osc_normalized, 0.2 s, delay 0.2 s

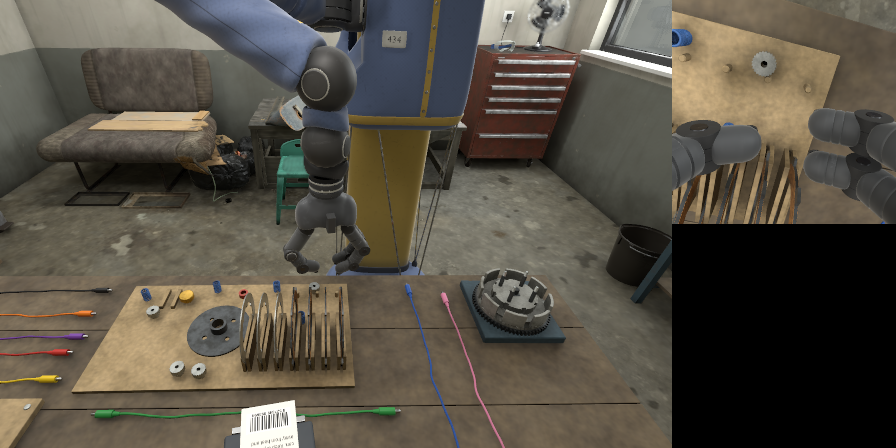R 702 -215 107, 1 1 -100, -24 97 1, 28, tips 0 -26 158, 15 24 160, -15 24 160. Base. Camera 1228 -190 579, -82 -1 -57, -2 100 1

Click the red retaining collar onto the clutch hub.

[-0.011, -0.290, -0.054, -0.002, 0.009, 0.038, 0.63, 0.000, 0.000, 0.000, 0.000, 0.000, 0.000, 0.000, 0.000, 0.000, 0.000, 0.000, 0.000]
